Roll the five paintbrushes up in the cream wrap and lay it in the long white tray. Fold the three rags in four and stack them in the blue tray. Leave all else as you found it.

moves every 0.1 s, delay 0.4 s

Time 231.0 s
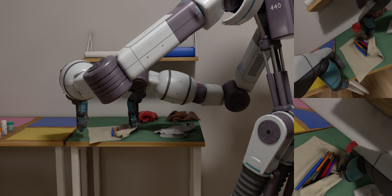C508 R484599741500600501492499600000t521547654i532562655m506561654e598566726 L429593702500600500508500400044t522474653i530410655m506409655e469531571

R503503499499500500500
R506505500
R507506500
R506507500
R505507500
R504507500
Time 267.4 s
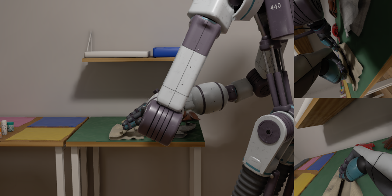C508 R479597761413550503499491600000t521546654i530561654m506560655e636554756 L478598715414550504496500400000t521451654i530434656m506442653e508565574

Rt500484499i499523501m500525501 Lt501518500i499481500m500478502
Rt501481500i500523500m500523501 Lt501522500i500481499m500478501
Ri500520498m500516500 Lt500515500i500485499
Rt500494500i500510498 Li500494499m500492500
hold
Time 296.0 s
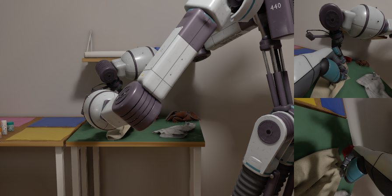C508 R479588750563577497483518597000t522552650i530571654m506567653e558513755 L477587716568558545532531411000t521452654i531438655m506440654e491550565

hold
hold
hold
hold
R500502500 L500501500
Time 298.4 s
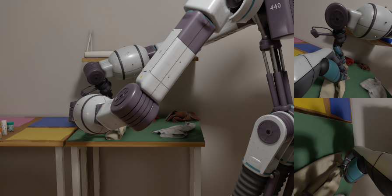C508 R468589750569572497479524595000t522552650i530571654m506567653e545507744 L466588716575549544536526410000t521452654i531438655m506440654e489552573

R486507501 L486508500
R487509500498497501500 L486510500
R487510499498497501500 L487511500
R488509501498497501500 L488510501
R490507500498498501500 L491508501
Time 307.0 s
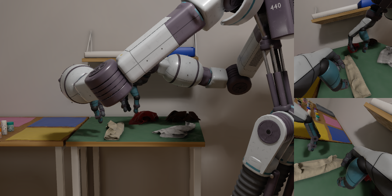C508 R482583748501600501433500574045t521525654i530590655m506590654e610551756 L448586718533593517502517402045t521475653i530409655m506410654e469534579

R538501505502491504500 L524506531496501509500
R538500506502491504500 L526507533496501509500
R537501505502491503500 L527509534496500508500
R534502505502491503500 L526508534496500508500
R528502504502493502500 L521506528497501506500
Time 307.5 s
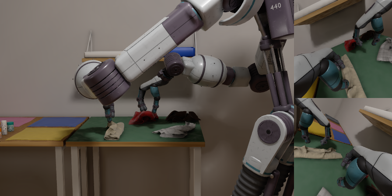C508 R503583749493600505421491561045t521525654i530590655m506590654e638549762 L459588728517598508498509400045t521475653i530409655m506410654e468534587

R520501503501496502500 L515505520498501504500
R510501502500498501500 L507504510499500503500
hold
hold
hold
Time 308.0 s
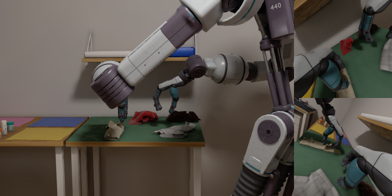C508 R522583751486599508413483547045t521525654i530590655m506590654e664540766 L472592745503600501496501400045t521475653i530409655m506410654e471540605

L501501499500497500500t500497500i500502500m500501500
L501503498500494500500
L502505497500491499500t500492499i500505499m500502500
L502506495500488500500t500498500i500502500m500502500
L501506495500486500500t500495500i500503500
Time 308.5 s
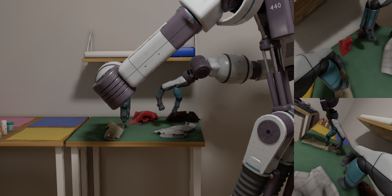C508 R524584751485598508413483546045t521525654i530590655m506590654e668538767 L473593748500600500496500400045t521475653i530409655m506410654e472541608

L500505496500486500500t500502500i500500501
L501505498500488500500t500502500
L500504499500490501500i500499500e507507499
L495503499500494501500e502502499
L489503499e498498500
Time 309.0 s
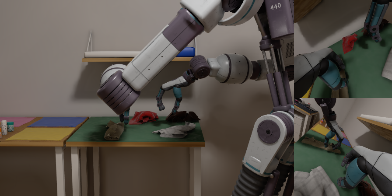C508 R524584752485598508413483546045t521525654i530590655m506590654e668538767 L474596746501600500515500401036t522469653i530413654m506412654e476546606

L486503500500499500500
L486502500
L487500500
L487500500
L487501500
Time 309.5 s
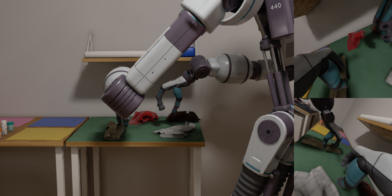C508 R524583752485598508413483546045t521525654i530590655m506590654e668538767 L472598745500600500530500405038t521471653i530413655m506412654e478548605

L487501500
L488501500
L488501500
L488501500
L487501500
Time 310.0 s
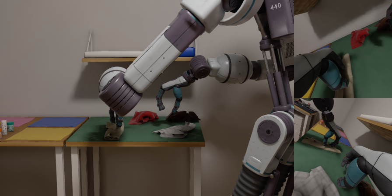C508 R524584752485598508413483546045t521525654i530590655m506590654e668538767 L465598745500600500530500405038t521471653i530413655m506412654e477546605

L487501500
L487501500
L488502500
L488502500
L488503499
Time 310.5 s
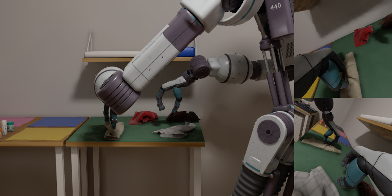C508 R524584752485598508413483546045t521525654i530590655m506590654e668538767 L458599745500600500530500405038t521471653i530413655m506412654e475545606

L489503499
L492502500
L494501500
L497501500
hold
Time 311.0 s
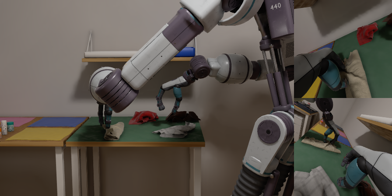C508 R524584752485598508413483546045t521525654i530590655m506590654e667538767 L451600745501600500530500405038t521471653i530413655m506412654e474543607

hold
L500500500
hold
hold
L500499500
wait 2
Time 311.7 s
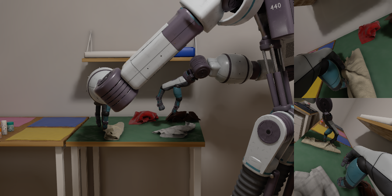C508 R524584752485598508413483546045t521525654i530590655m506590654e668538767 L448601745500600500530500405038t521471653i530413655m506412654e473543607

hold
L499497500501501501500
L499493499503501501500
L499491498504501501500
L500490497505501502500
L502491496505502502500
L505494495504502501500
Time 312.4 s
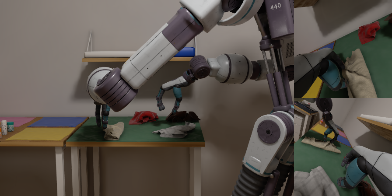C508 R524584752485598508413483546045t521525654i530590655m506590654e668538767 L448600745499600501529502404038t521471653i530413655m506412654e473543607

L508495493503501501500
L510494492503501501500
L513495491503502501500
L514496490503502501500
L515497490504501500500
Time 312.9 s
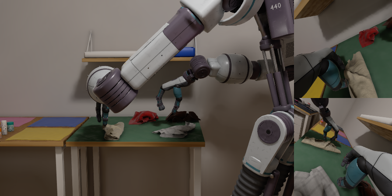C508 R524584752485598508413483546045t521525654i530590655m506590654e668538767 L449595744497599510527510404038t521471653i530413655m506412654e473543601

L515499491504501500500
L513500491503502501500e502499485
L512500492502502501500
L514502492502501500500
L515506491502501500500
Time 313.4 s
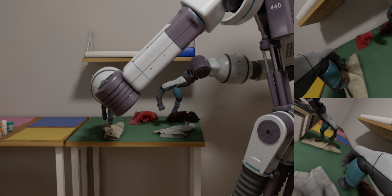C508 R524584752485598508413483546045t521525654i530590655m506590654e668538767 L456593739496599516524517405038t521471653i530413655m506412654e475544592

L513506492502501501500
L511506493502501500500
L507507494502500500500
L501508495502500500500
L494508497
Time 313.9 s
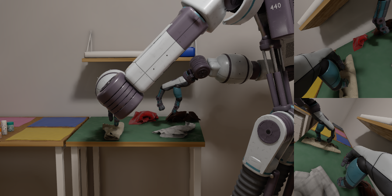C508 R524584752485598508413483546045t521525654i530590655m506590654e668538767 L463594734495598521522521405038t521471653i530413655m506412654e478545584

L488507498
L486505498
L486502498
L486500498
L486500498
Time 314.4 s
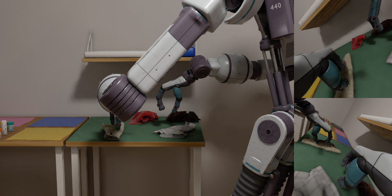C508 R524584752485598508413483546045t521525654i530590655m506590654e668538767 L464598731495597524521524405038t521471653i530413655m506412654e480546580

L487501496
L488502494
L489501493
L489501491
L489501489
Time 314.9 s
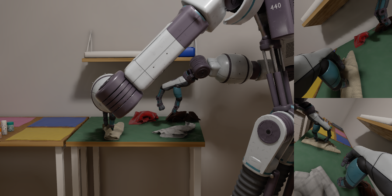C508 R524584752485598508413483546045t521525654i530590655m506590654e667538767 L456599730495597524521524405038t521471653i530413655m506412654e477543580

L490501489
L491502490
L491503490
L491502490
L492502490
